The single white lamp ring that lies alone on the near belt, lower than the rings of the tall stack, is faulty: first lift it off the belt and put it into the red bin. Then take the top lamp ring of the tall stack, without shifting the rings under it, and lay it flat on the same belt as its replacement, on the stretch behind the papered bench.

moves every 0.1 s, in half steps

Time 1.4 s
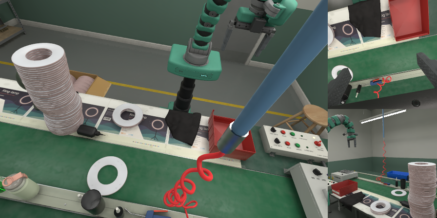C548 R573569386500600499599500485110e574511446

R501498502500500500487
R492506499498500501500
R482520494496502501474
R470536488494504502500
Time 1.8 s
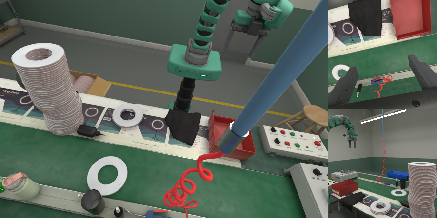C548 R570573385500600498599500484084e573512446

R459548481490506503488
R448562477487506506500
R440572476484506505500
R432580473482506507500
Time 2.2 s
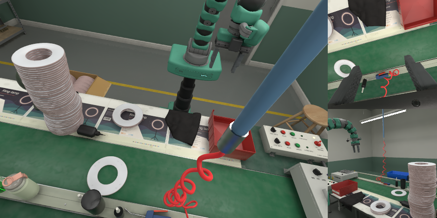C548 R559587380496599489598502480072e571514447

R428580471481508505500
R429582469481508505500
R429586469481508508500
R429582469481508508500
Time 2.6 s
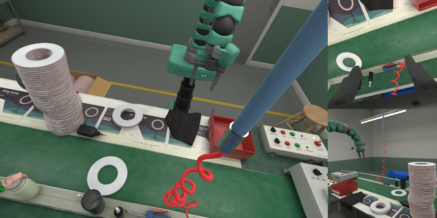C548 R544606373491597478597503474072e564521445

R431582468479508506500
R429584469479508506500
R429582469481508508500
R431580471481508508500
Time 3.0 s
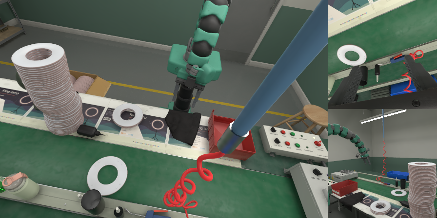C548 R531621368487594468595503469072e556530439

R429582469481508508500
R429582469482508507500
R428584471482508507500
R429582469479508506500
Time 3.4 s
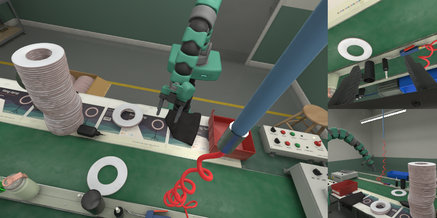C548 R514642360480588457592503462072e547542432

R432580470479508506500
R429582469481508508500
R430582467481508508500
R431584465482508507500
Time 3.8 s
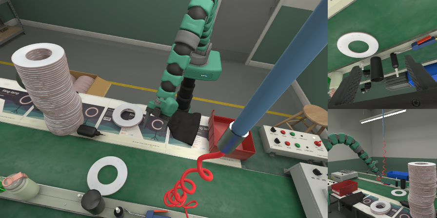C548 R499660354473581447590501456072e536558424

R433580464481508508500
R436582462484506505500
R436584462488504504500
R438584460
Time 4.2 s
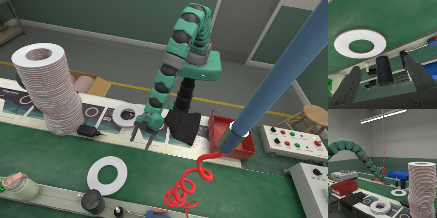C548 R485679346469575442588500453072e524577416

R443586464
R449574462
R459566468
R467550472
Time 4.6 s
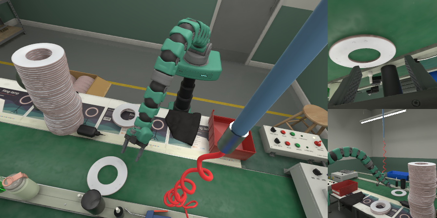C548 R475695339469575442588500453072e515595409

R475536479
R484518487
R493504495
R497496500
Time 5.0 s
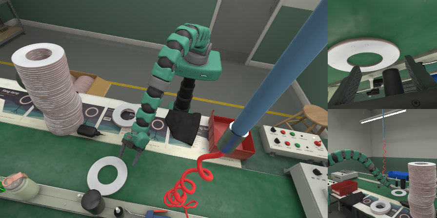C548 R473699337468575441588500453072e512602408

hold
hold
hold
hold
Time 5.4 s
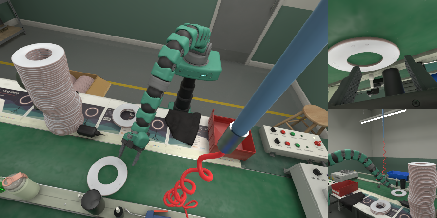C548 R473699336468574441588500453072e512602408

R500492503
hold
hold
R500498500
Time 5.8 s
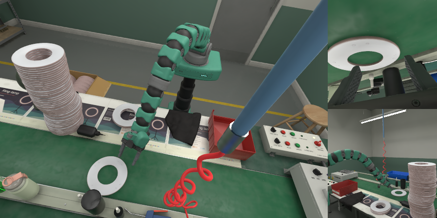C548 R472698337468574441588500453072e512601408

hold
R499498496
R492502481
R486508463
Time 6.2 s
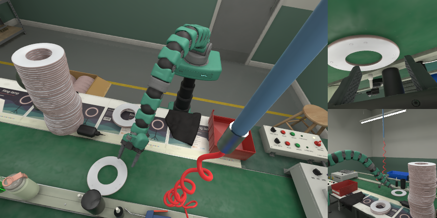C548 R471699334468574441588501452072e512603407

R479514442
R483524434
R486522424
R483526434
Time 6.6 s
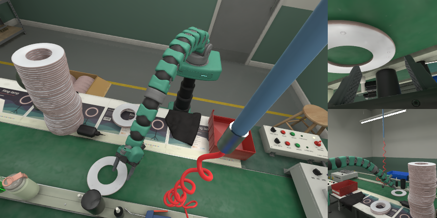C548 R468703321468575442588500453072e510616401

R485530456
R490534475
R494532489
R497524497
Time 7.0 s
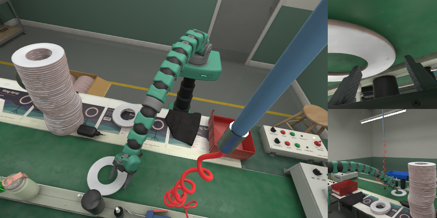C548 R465711314468575441588500453072e509629399

R501514502
hold
hold
hold
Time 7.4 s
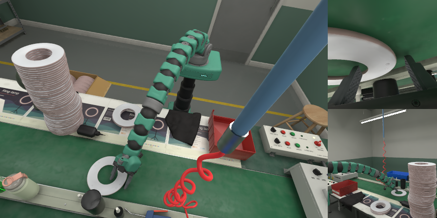C548 R466712314468574441588500453072e509631399

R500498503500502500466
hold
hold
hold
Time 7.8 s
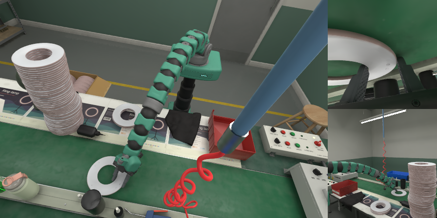C548 R465713314468574442588500452048e509631399

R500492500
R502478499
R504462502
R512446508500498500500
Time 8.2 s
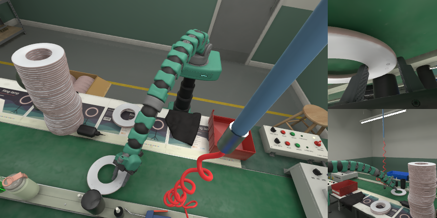C548 R466708314468574441588500452048e509627399

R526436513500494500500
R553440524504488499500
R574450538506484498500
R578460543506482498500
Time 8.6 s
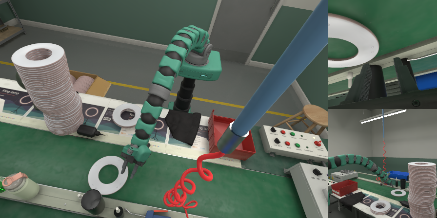C548 R478697320473575440592501460038e513610401

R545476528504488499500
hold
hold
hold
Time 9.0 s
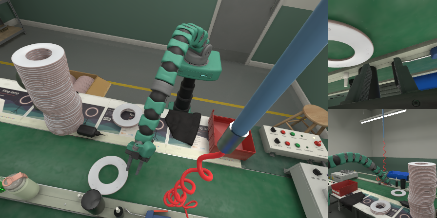C548 R482695322476576440593501463038e515605404

R489504496500502500534
R477512490498506501500
R468524482497508500500
R460530478497510500500
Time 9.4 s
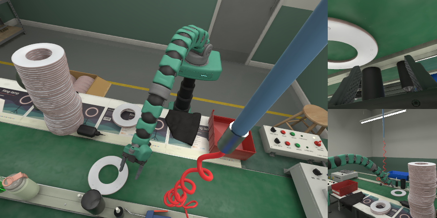C548 R477699319473576441591500459072e513609402

R450536476496512501500
R451540478496512501500
R463544486497510503500
R478542492
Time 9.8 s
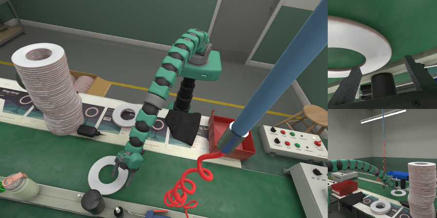C548 R468708315469575442588500453072e510623399

R491534495
R494524499
R503510500
hold
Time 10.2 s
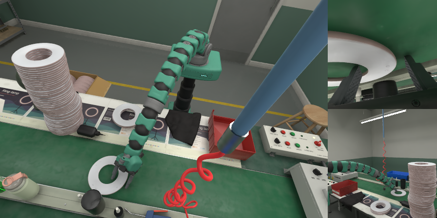C548 R467713315468574441588500452072e510630399

hold
hold
hold
hold
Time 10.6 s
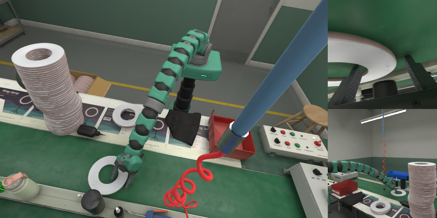C548 R467713315468574441588500452072e510630399

R501500502
hold
hold
R501500502500500500466
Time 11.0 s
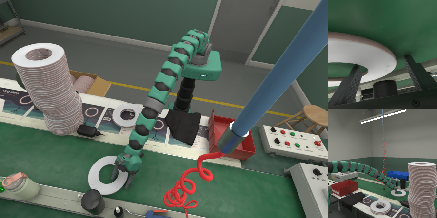C548 R467713315468574441588500452072e510630399

hold
hold
R500500500502500499500
R498500501
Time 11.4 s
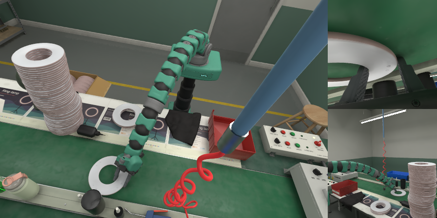C548 R467713315468574441588500452048e510630399

hold
R498490501
R498474501
R507452505500498500500
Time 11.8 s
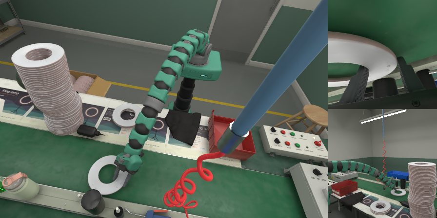C548 R467710315468574441588500452048e510628399

R520436512500496500500
R543432522503492500500
R572442535504484499500
R581452543506482498500e531420529
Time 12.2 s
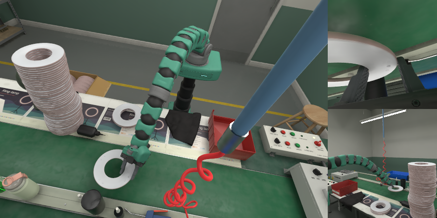C548 R478698320473575439591501460048e513611401

R571464543507482499500e530440525
R562472535506484498500e525462528
R555470530504486499500
R560472534504486499500
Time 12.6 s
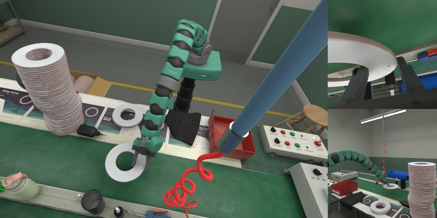C548 R491692327479577440595502469048e521601407

R560474534504486499500e536484545
R562474535505484496500e533484545
R555476530505486496500e531486539
R548478528503488497500e537482524
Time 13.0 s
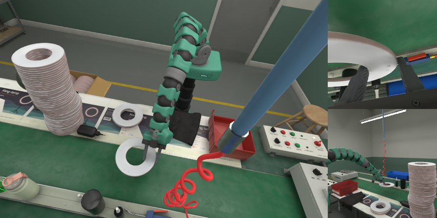C548 R503687333486579440598502479048e529597416

R548482525503488497500e546476509
R544476523503490500500e557468501
R551474526504488499500e564462497
R560472534504486499500e574460497
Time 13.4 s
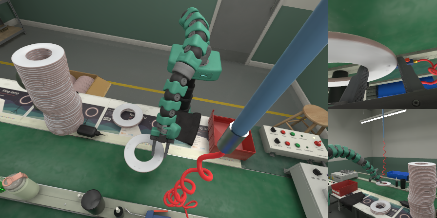C548 R513683339492580441599501487048e540592418

R572466539504484499500e588460504
R585462545506482501500e599458508
R595464552507480499500e600454507
R604466553507478499500
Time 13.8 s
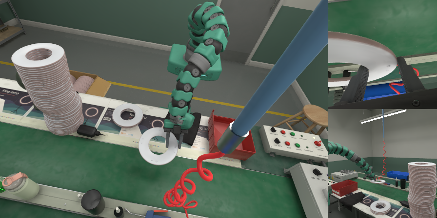C548 R529677347498581442600501499048e560584420

R606468556507478499500
R606472556507476499500
R606478559509476498500
R607480557507478499500
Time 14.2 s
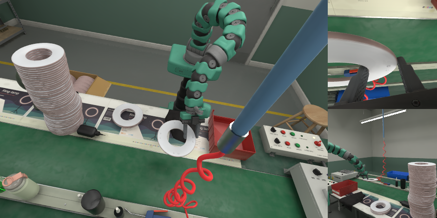C548 R553671360509584446598501517048e581579426

R609482556507478499500
R606486559506478501500e544434516
R605488557506478501500
R615496567506478501500e552448530
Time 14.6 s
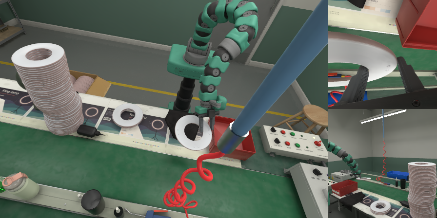C548 R575669371516585451595500532048e594571432

R619494566505478503500e568470540
R606496559506478501500e568484546
R607498557506478501500
R604500560506480501500
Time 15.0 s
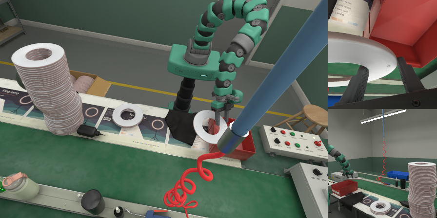C548 R594669382521587455590501544048e609567442

R605502557504480502500
R595502552503480500500
R582502545503482500500
R562502535504488499500
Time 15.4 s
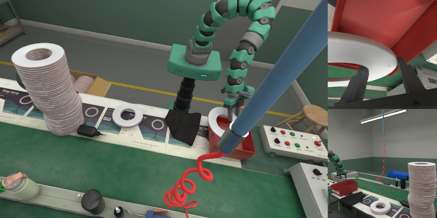C548 R616670393526588460583501556048e622567452

R548502528503492500500
R527500517503494500500
hold
hold
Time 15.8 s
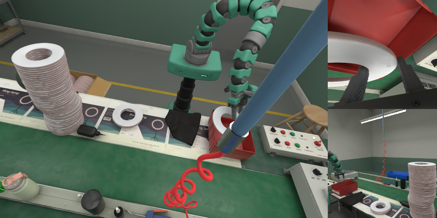C548 R621670396528588462581500559048e625567455

hold
R521502504498494501500
R542510507498486501500
R557524511500482500500
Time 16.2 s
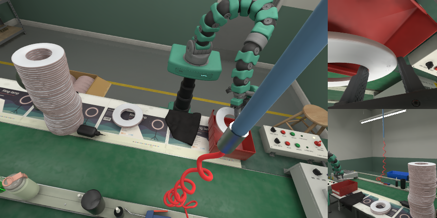C548 R626672397529589464577501564048e627568456

R554540510499482498500
R538560506499488498500
R514578502e511558463
R500588500e506564457
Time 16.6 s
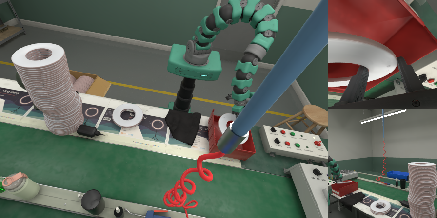C548 R633687397533588466572500569048e632579453

R498586501e509572467
R503578503
R500566500
R498554501
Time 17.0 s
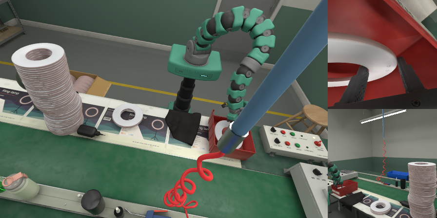C548 R633703398533588466572500569048e634594448

R498544501
R498536501
R498526501500500500510
R498514501
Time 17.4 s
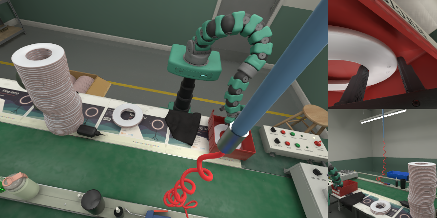C548 R633711398533588466572500569049e635603447

Re486486463
hold
hold
R501498502
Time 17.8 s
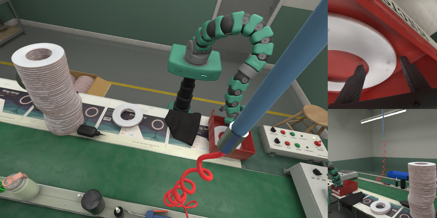C548 R633711398533588466572500569058e633601442

hold
hold
hold
R498478501
R500456503
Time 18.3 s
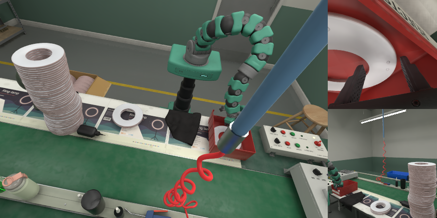C548 R633710398533588466572500569058e633599443

R501432502
R502416499
R502402499e476400509
R499392498500500500514e463386509
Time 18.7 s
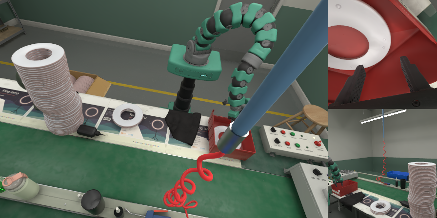C548 R633693398533588466572500569058e631583445

R486390498e450386512
R469394497500504500500e439394513
R441410491498514501500e432412508
R416426488498522501500
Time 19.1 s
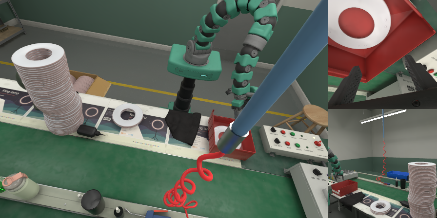C548 R626672397531588464575500566072e619561448

R403440485497526500500
R398450484497526500500
R394452483498526501500e426458500
R392452484498526501500e419456501
